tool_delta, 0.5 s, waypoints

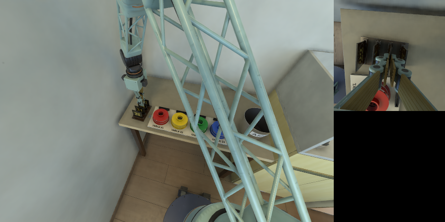R -174 674 604, 0 100 0, 32 0 95, 3. Base. Camera 758, 0 79 62, 100 0 0

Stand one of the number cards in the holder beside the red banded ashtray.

R499499476500500500498 B500500500
